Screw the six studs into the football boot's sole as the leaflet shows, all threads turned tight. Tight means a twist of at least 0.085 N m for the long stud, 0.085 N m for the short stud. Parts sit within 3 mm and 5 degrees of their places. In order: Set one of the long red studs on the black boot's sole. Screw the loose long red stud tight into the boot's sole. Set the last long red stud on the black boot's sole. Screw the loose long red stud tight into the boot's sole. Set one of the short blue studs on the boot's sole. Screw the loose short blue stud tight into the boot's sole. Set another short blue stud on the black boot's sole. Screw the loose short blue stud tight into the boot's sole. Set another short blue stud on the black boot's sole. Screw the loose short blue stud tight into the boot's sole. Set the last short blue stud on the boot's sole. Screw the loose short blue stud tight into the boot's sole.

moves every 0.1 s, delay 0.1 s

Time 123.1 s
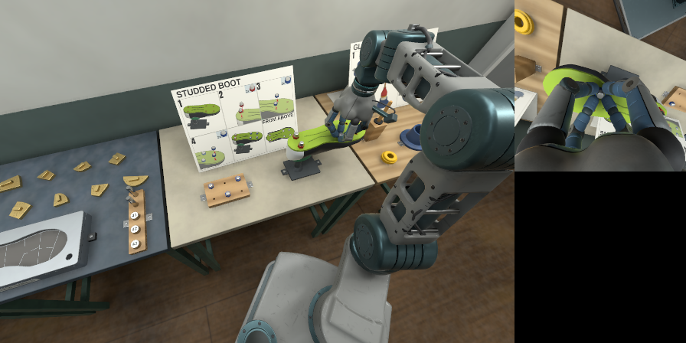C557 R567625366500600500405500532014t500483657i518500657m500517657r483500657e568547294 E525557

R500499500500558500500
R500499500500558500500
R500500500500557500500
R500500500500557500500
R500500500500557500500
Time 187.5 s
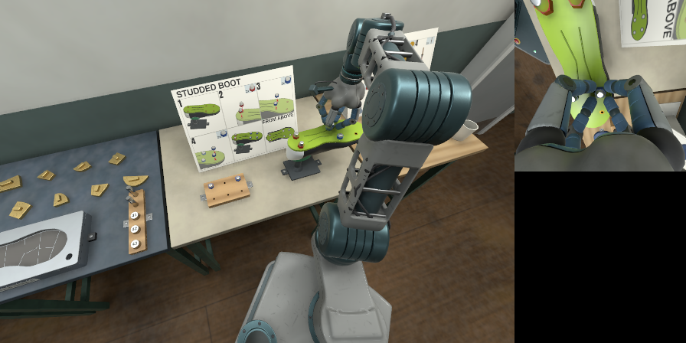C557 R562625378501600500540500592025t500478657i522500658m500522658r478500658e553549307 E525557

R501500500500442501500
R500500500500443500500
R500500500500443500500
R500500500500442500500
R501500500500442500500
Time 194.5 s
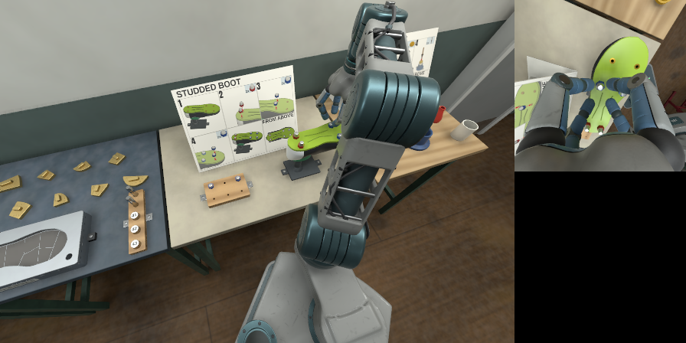C557 R562618378500600500487500401038t500472657i529500658m500529657r471500658e545551308 E525557

Rr499500500
Rt500496501i506500501m500504501r494500502
Rt500481505i520500504m500519505r480500505
Rt500462505i564500499m500542505r436500499
Rt500448501i576500490m500554501r424500489
Rt500453495i568500482m500549495r432500482
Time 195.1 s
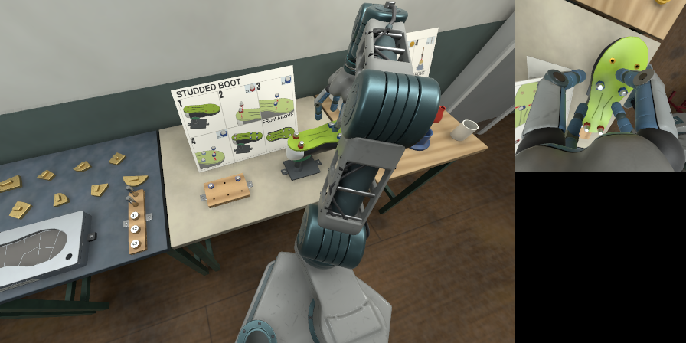C557 R562618378500600500487500401108t500436663i578500662m500563663r422500662e545551308 E525557

Ri539500482m500531494r461500482
hold
Ri512500491r490500492
Rr493500494
R495497498500495500500t500512500i507500494m500488500r493500494
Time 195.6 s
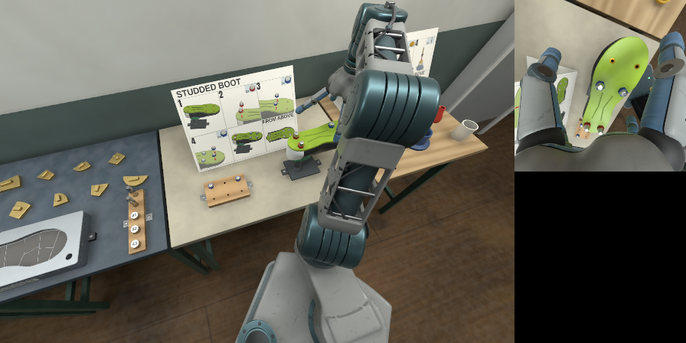C557 R562618378500600500487500401160t500407657i621500641m500593658r380500642e545551308 E525557

R486492495500486500500m500488500
R473487490500475500500t500512500m500489500e484495488
R461487486500465500500t500511499m500490499e480494483
R449489481500457500500t500512500m500489500
R441492478500450500500t500512500m500489500
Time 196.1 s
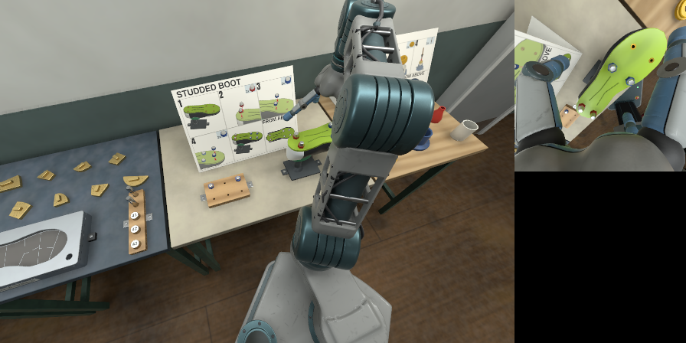C557 R547613372500600500536500407131t500426657i624500638m500576658r376500639e538548300 E525557

R436496476499446500500t500513500m500489500
R434501476499445500500t500512500m500489500
R435508476500445500500t500512500m500489500
R437514476500445500500t500512500m500489500
R439522477499445500500t500512500m500489500
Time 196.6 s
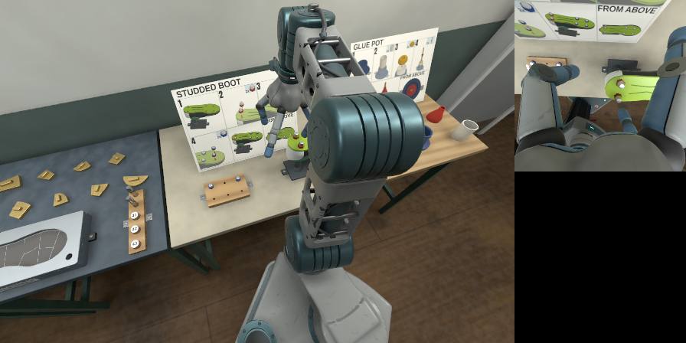C557 R513615360501600500598500479097t500444657i624500638m500561658r376500638e528546289 E525557

R442531480499445500500t500512495m500488499
R448541482500445501500t500512486m500488500
R456549483500445501500t500511479m500488492
R465555486500445501500t500512475m500488483
R474559491500447501500t500511483m500487473
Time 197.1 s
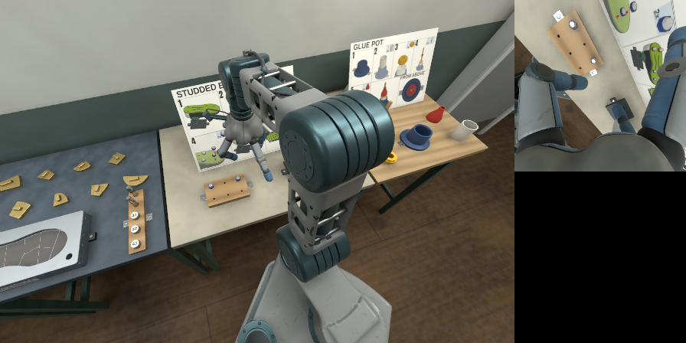C557 R488638350501600500570499572060t500464637i624500638m500543652r376500638e520547291 E525557

R484557494500454501500t500511491m500488476
R492549497500463501500t500509497m500489484
R497538499500476501500m500490493
R499527500500489501500t500501499m500501500
R500516500t500503498i498500502m500498497r502500502
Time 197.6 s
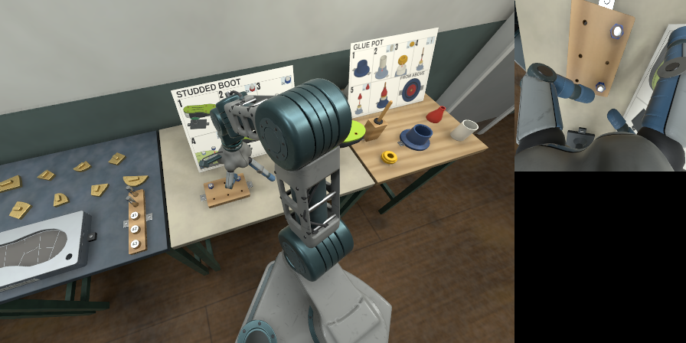C557 R483661348501600499519500598032t500476627i624500638m500528628r376500638e514551301 E525557

R501506500t500501500i500500501m500498499r500500499
Rt500502499i498500502m500494497r501500501
Ri494500505m500495498r505500504
Rt500499501i501500499m500497501r499500499
R500501500t500500501i501500499m500499500r499500499
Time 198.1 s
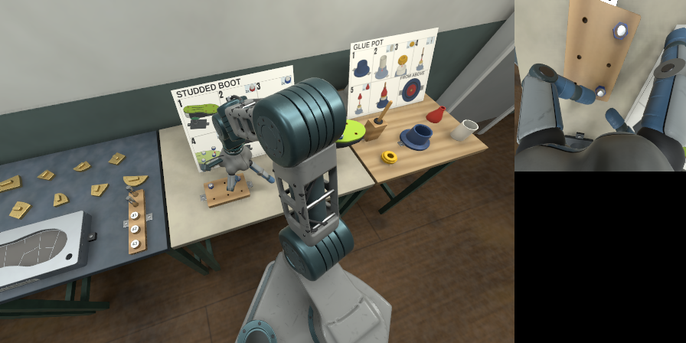C557 R483662348500600500520500598027t500478626i620500641m500524626r379500641e514552302 E525557

R500507501t500499501i504500497m500500501r496500497
R500514501
R500517500
R500516500
R500513500
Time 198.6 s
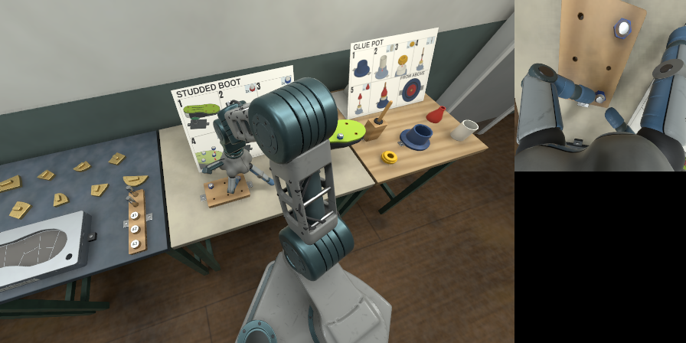C557 R483669348500600500520500598028t500477627i624500638m500524627r376500638e512554305 E525557

R500510500
R501506500
R501504499
Rm500500501
Rt500499501
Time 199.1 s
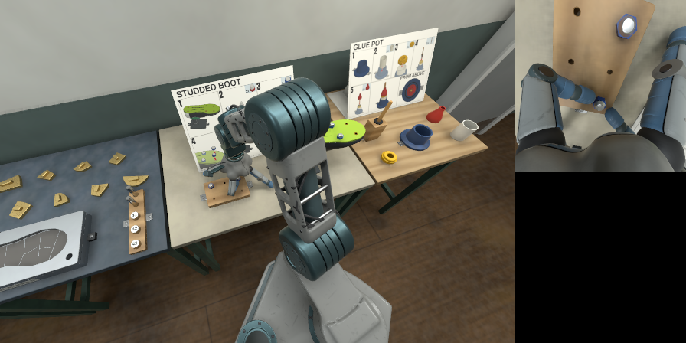C557 R483672348500600500520500598027t500477626i624500638m500523626r376500638e511555307 E525557

Rt500504501m500496501
hold
Rt500504501m500496501
R500502500t500504501m500496501
Rt500504501m500496501
Rt500504501m500496501
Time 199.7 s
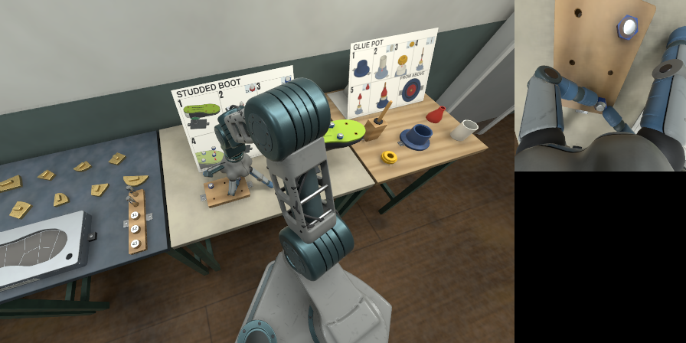C557 R483672348500600500520500598015t500483627i624500638m500518626r376500638e511555307 E525557

Rt500499500m500501500
Rt500500499i497500502m500498498r503500503
Rt500501498i493500506m500498497r507500506
Rm500497498r507500506
Ri493500505r507500506
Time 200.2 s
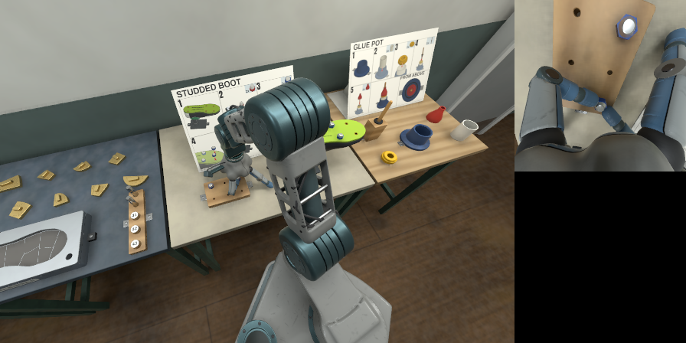C557 R483672348500600500520500598014t500483626i619500642m500517626r381500642e511555307 E525557

Ri493500505m500498499r507500505
Ri493500505r507500505
Ri493500505r507500505
R501500500i493500505r507500505
R501498500
R501495500i493500505r507500505
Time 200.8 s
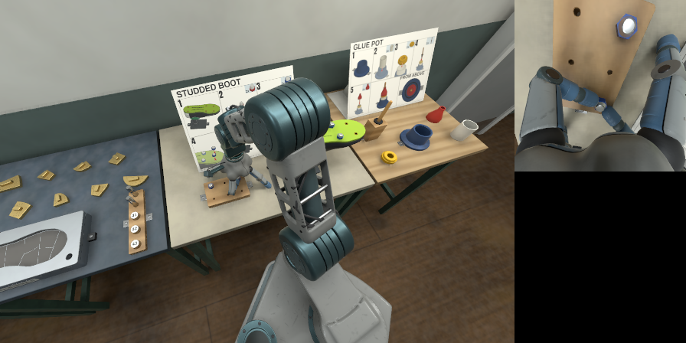C557 R483671348500600500520500598014t500483626i613500647m500517626r387500647e511555307 E525557

R500492500i493500505r507500505
R500484500t500501500i493500504m500498499
R501474500i496500502m500499500r500500499
R504462500500498500500i501500499r493500495
R506453501500494500500i504500498
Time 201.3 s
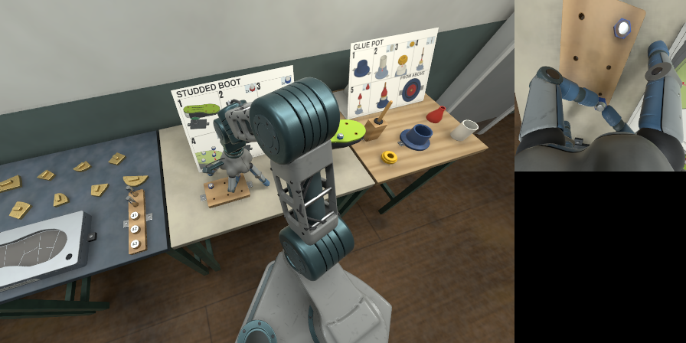C557 R483663348500600500520500598015t500483627i604500653m500517626r394500652e515551301 E525557

R509447502500490500500r499500499
R513446502500487500500i501500499m500498498r502500501
R518447501499485499500
R522448501499485499500i499500501m500497498r505500503
R525450500499486500500t500502499i495500503r507500504
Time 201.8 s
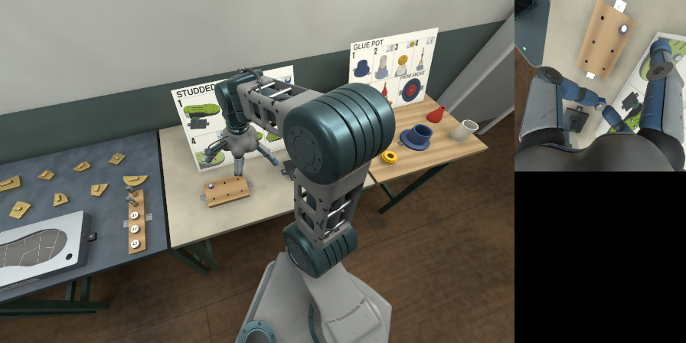C557 R490636349500600500499500600015t500483627i607500651m500517626r391500650e527546290 E525557

R529453499499486500500i494500503r507500504
R534456497499485499500i498500501r506500503
R537458496500485499500i498500501m500497498r505500503
R540461495500485499500i496500502r505500502
R543464494499486499500i497500502
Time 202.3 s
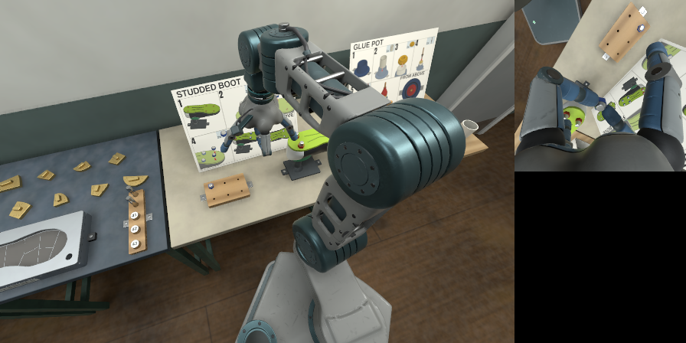C557 R506612348500600501473499596014t500484627i603500653m500517626r399500654e539545282 E525557

R546468496499486500500
R548472497499486500500i498500501
R551476500499485499500i500500499
R551479505499485500500
R552483511499486500500i499500500
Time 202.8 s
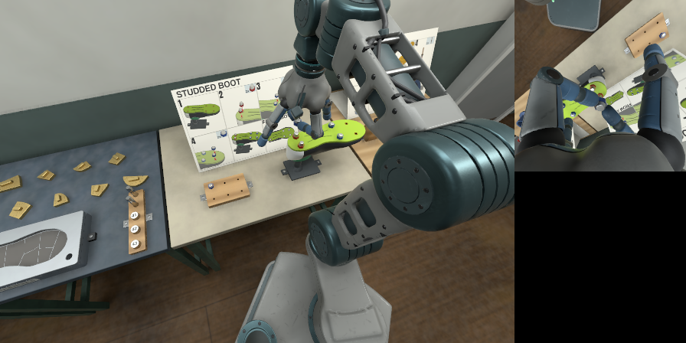C557 R531597347500600501449500586014t500484627i599500655m500517626r403500655e550545278 E525557

R552488516500486500500
R552495522500486499500
R550501526500486499500
R547509528500486499500
R545516529500486499500
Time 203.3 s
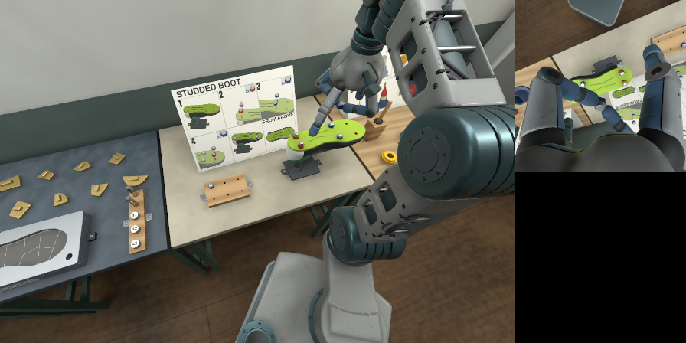C557 R559594358500600500427500568014t500484627i598500655m500517626r403500655e559545288 E525557

R542523527501486500500
R539531523501486500500
R534539517501486500500
R528546511501486500500
R520546507501488500500
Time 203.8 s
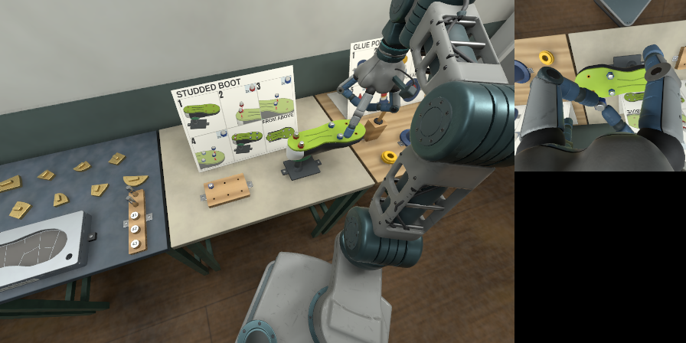C557 R577609369500600499413500549014t500484627i598500655m500517626r403500655e568547298 E525557

R511541503501492499500
R505533501501496499500
R501523500
R500513500
Rm500498499
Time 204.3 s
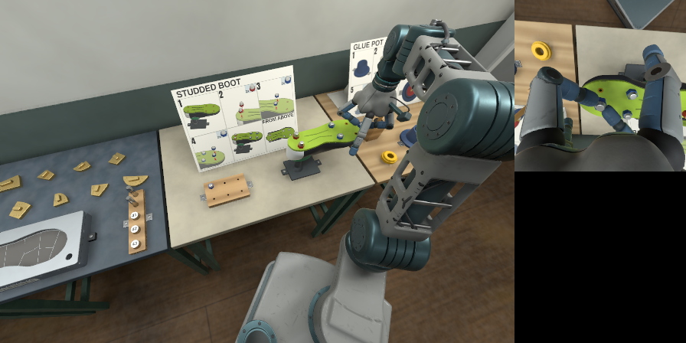C557 R581626370500600500408500539014t500484627i598500655m500517626r403500655e570548300 E525557

Rt500501499i503500498m500499500r496500498
Ri507500496r492500496
Ri509500495r490500495
R500501500i509500495r491500495
R500505500
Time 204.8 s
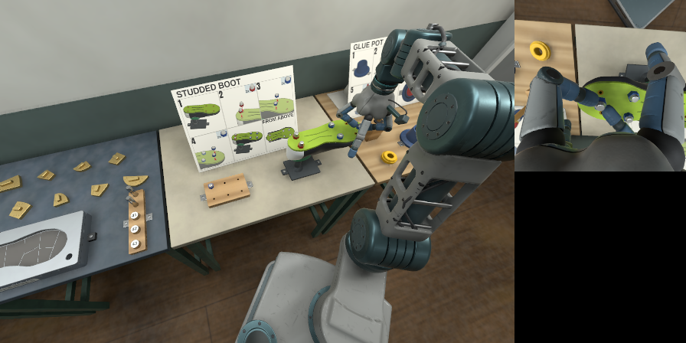C557 R581627370500600500408500540014t500484627i605500652m500517628r395500652e570548300 E525557

R500509499i505500497m500498498r496500497
R500510499
R500509500
R500507500
R500505500
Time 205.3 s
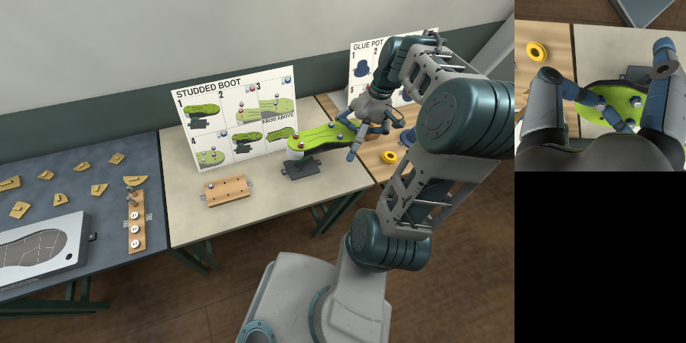C557 R581631370500600500408500540014t500484627i610500648m500517627r390500648e571548301 E525557

R500503500
R500503500500502500500
R500502500500515500500
R500501500500527500500
R500501500500522500500
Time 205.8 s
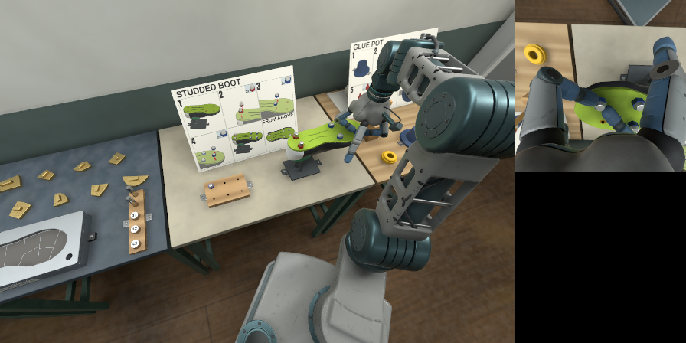C557 R581633370500600500415500552014t500483627i611500648m500517626r390500648e570548301 E525557

Ri499500501r500500501
R500501500500502500500t500502499i498500502r501500501
Ri495500503m500498500r503500502
Ri494500504m500497499r507500504
R500500500t500501499i498500501m500499499r502500502
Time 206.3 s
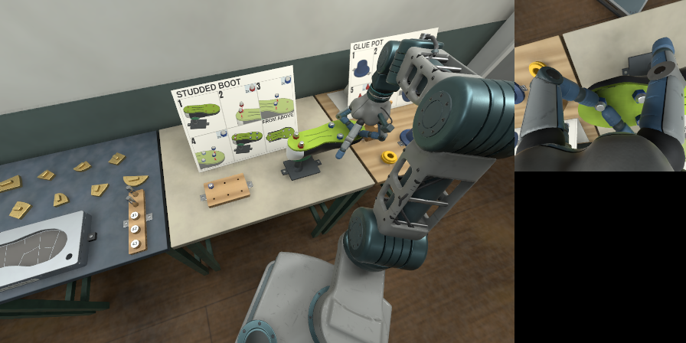C557 R581633370500600500423500564014t500484627i608500650m500517626r391500650e570548301 E525557

R500499500t500499500i503500498m500501500r497500499
R500493500t500498500m500502500
R499484500t500496500m500504500
R499477500t500492500i506500496m500507500r496500496
R500475500i510500493m500507501r492500493
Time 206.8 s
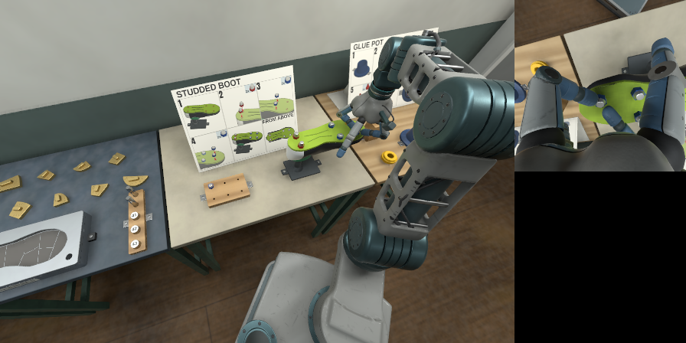C557 R581628370500600500423500564019t500481627i609500649m500519626r389500649e569548300 E525557

R501477500i511500492r490500492
R500481500i510500492r490500492
R500487500
Ri504500496r496500496
R500499500
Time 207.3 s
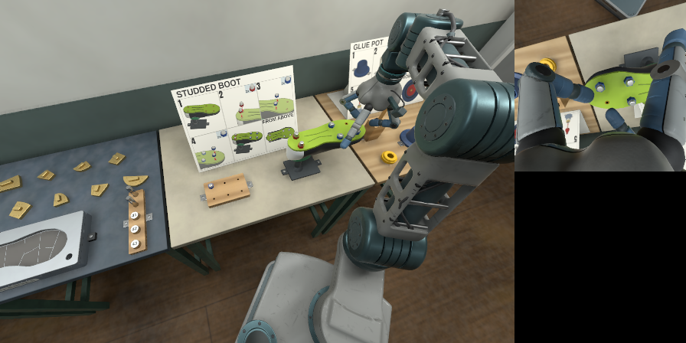C557 R581619370500600500423500564031t500475627i622500640m500525627r378500640e569548299 E525557

Rt500500501
Rr499500499
Rm500501501
Rt500493510i496500503m500507511r504500503
Rt500475525i487500510m500527527r513500511
Rt500453530i477500516m500552531r524500517
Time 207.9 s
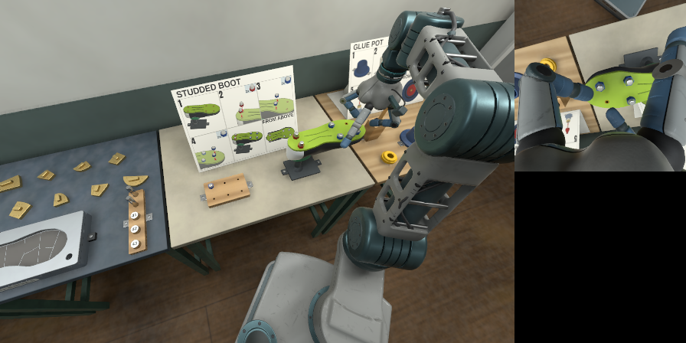C557 R581619370500600500423500564046t500467639i620500642m500532638r380500641e569548299 E525557

Rt500441519i474500515m500560520r526500516
Ri480500511r520500511
Rm500525498
Rt500493498m500510498
hold
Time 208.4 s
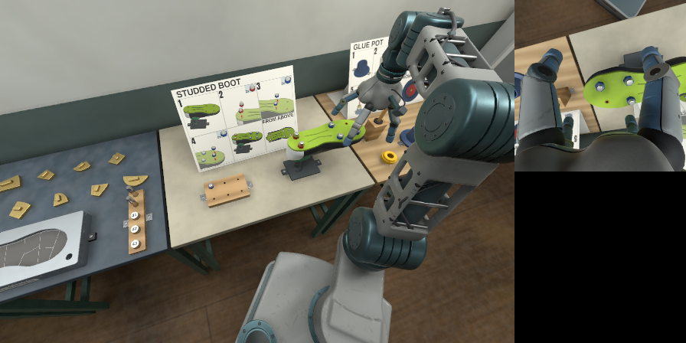C557 R581619370500600500423500564160t500408658i594500657m500592658r406500657e569548299 E525557

R500500500500497500500t500505500i494500500m500494500r507500500
R500499500500486500500t500513500i488500500m500487500r513500500
R501499500500473500500
R501500500500466500500t500511500i489500500m500489500r511500500
R500500500500465500500t500512500i489500500m500489500r511500500
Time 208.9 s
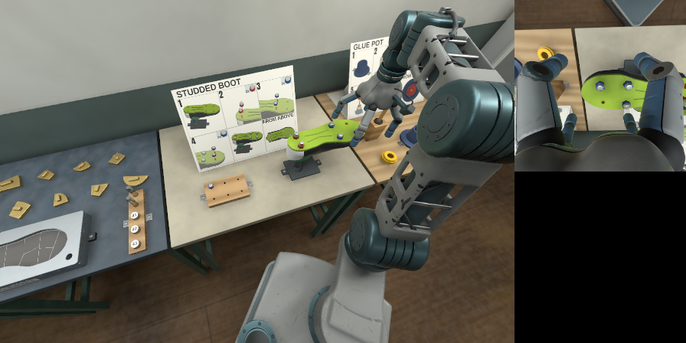C557 R581618370500600500407500536140t500421657i582500658m500580658r419500658e570548298 E525557

R500500500500466500500t500512500i489500500m500488500r512500500
R500500500500466500500t500512500i489500500m500489500r511500500
R500500500500465500500t500512500i489500500m500489500r511500500
R500500500500465500500t500512500i489500500m500488500r511500500
R500500500500466500500t500512500i489500500m500488500r511500500
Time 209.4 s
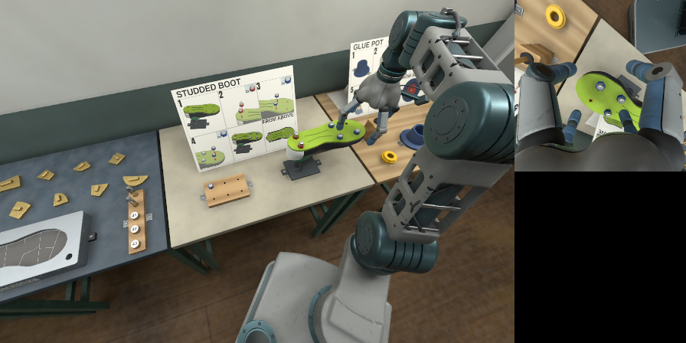C557 R581618370500600500404500473106t500440658i566500658m500564658r435500658e573548298 E525557

R500500500500466500500t500512500i489500500m500488500r511500500
R500500500500465500500t500512500i489500500m500488500r512500500
R500500500500465500500t500512500i488500500m500488500r512500500
R500500500500466500500t500512500i488500500m500488500r512500500
R500500500500466500500t500512500i488500500m500488500r512500500
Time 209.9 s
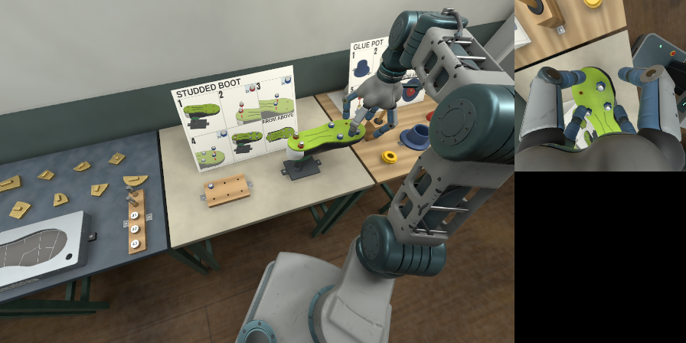C557 R581619370500600500438500422070t500458658i550500658m500547658r451500658e575549298 E525557

R501500499500465500500t500512500i487500500m500487500r513500500
R500500499500467500500t500513500i487500500m500487500r513500500
R500499500500479500500t500508500i487500500m500487500r513500500
Rt500506500i487500500m500488500r513500500
Rt500503500i494500500m500494500r506500500
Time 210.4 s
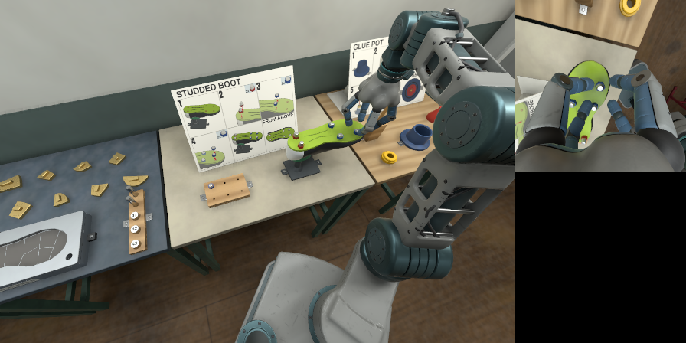C557 R581618370500600500477500403037t500473658i532500658m500529658r469500658e576549298 E525557

Rt500504500i493500500m500494500r506500500
Rt500501499i496500499m500498499r503500499
Rt500504499i493500498m500494498r507500498
Rt500501500i496500500m500498500r503500500
Rt500503499i495500498m500495498r504500498
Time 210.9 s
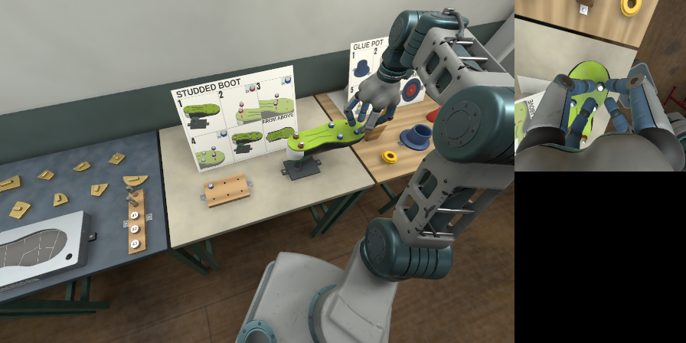C557 R581618370500600500477500403025t500478657i523500657m500522657r477500657e576549298 E525557

Rt500504498i493500497m500493497r506500497
R500501500t500500501i500500501m500501500r500500501
R500507500t500498501i502500501
R500513500m500504502r497500502
R500514499
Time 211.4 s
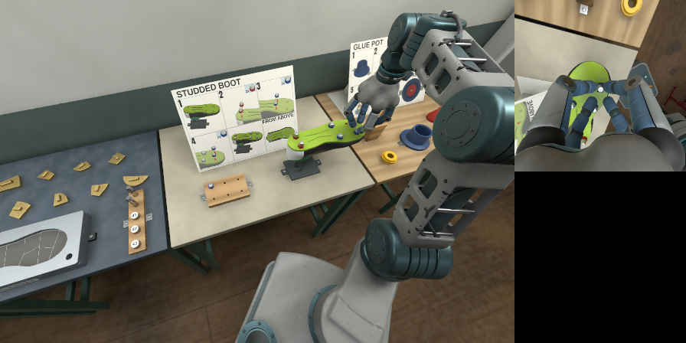C557 R581621370500600500477500403025t500478657i522500657m500522657r478500657e577549298 E525557

R500511500t500505500i496500500m500497501r505500500
R500507500t500505500
R501504500t500505500m500496500
Rt500505500i496500500m500495500r505500500
Rt500505500i501500500m500495500r501500500
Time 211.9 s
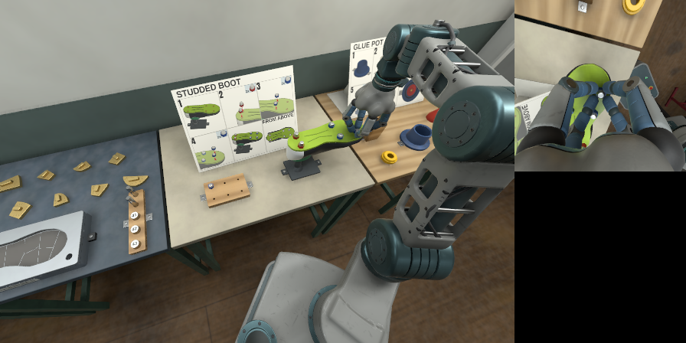C557 R581624370500600500477500403017t500483657i519500657m500519657r482500658e577549299 E525557

Rt500503500m500498500
R500501500t500502498i495500498m500496497r506500497
Rt500504496i491500496m500492495r510500495
R500501500500512500500t500504497
R500500500500534500500i493500497r508500496
R500500500500551500500m500493497
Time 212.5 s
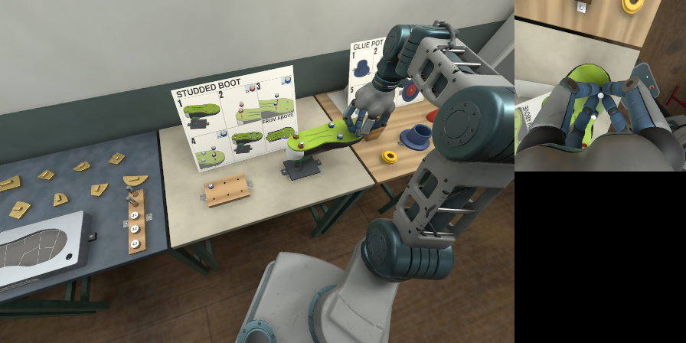C557 R581625370500600500465500406014t500484656i518500657m500517657r483500657e576549299 E525557

R500500500500557500500
R500500500500558500500
R500500500500557500500e489498501
R500500500500557500500
R499500500500558500500
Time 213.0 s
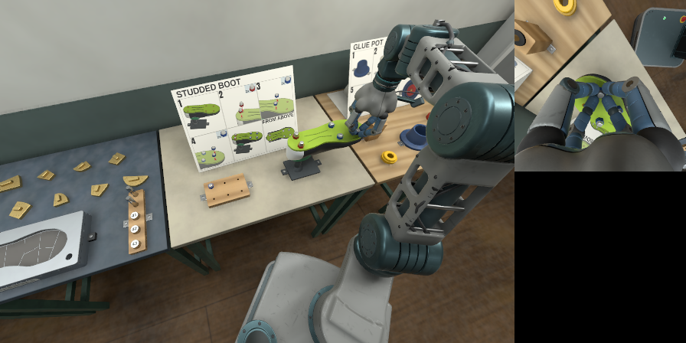C557 R581625370500600500402500480014t500485657i518500657m500517657r483500657e572548299 E525557

R499500500500558500500
R499500500499557500500
R499500500499557500500
R500501500500557500500
R500501500500557500500
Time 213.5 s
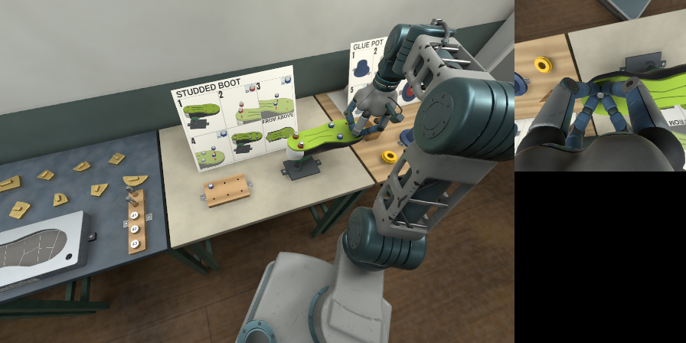C557 R581625370500600500433500575013t500484657i517500657m500517657r483500657e568548300 E525557

R500500501500557500500
R500500501500558500500
R500500501500558500500
R500501501500557500500
R500501501500557500500
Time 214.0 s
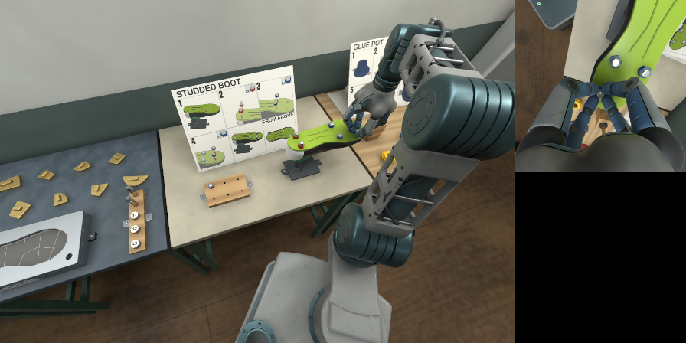C557 R581624370500600500530500595013t500484657i517500657m500516657r483500657e563548301 E525557

R500501501500557500500
R500501501500558500500
R500501501500558500500
R500501501500557500500m499494497
R500501501500557500500m499494497
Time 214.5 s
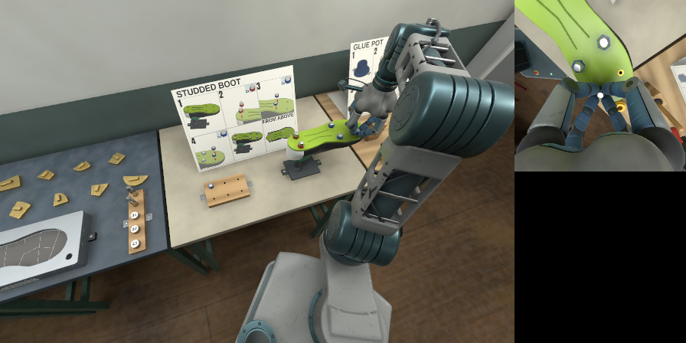C557 R581625370500600500597500522013t500484657i517500657m500517657r483500657e559548302 E525557

R500501501500557499500m499494497
R500501501500557499500m499494497
R500500500500558500500i495500498m498493497
R501500500500558500500m498493497
R500501500500557500500m498493497
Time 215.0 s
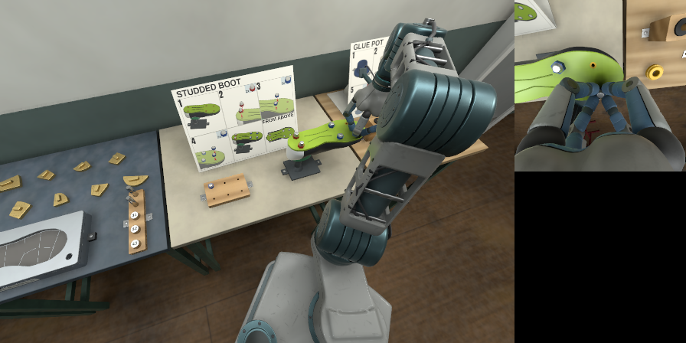C557 R581624370500600500569500428013t500484657i517500657m500517657r484500657e556549303 E525557

R500501500500557499500m498494497
R500501500500558499500m498494497
R500501500500548500500t500502500i497500499m499497499r503500499
R500501500500530500500t500499500i499500500m500500501r499500500
R500501500500514500500t500498500i502500500m500502500r498500500
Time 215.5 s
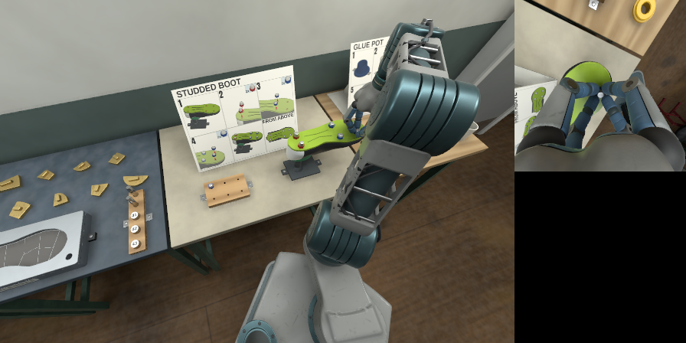C557 R581624370500600500483500401014t500484657i517500657m500517657r484500657e553549304 E525557

R500501500500505500500t500496500i504500500m500504500r496500500
hold
Ri503500500r497500500
Rt500498500i501500500m500502500r498500500
R501500500500496500500t500498500i501500500r498500500
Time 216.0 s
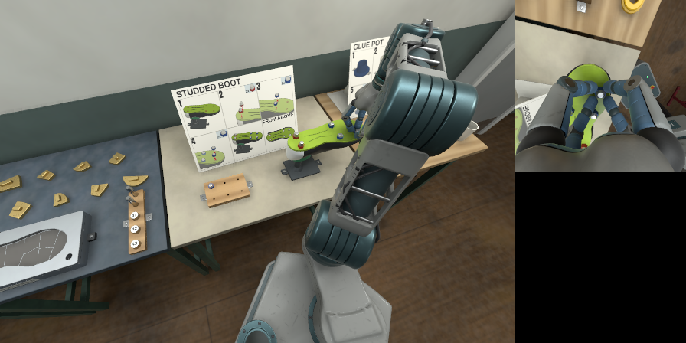C557 R581625370500600500475500403022t500480657i521500657m500521657r480500657e553549304 E525557

R501500500500477500500t500498500
R500500500500456500500m500501500
R500500500500445500500
R500499500500443500500
R500499500500443500500
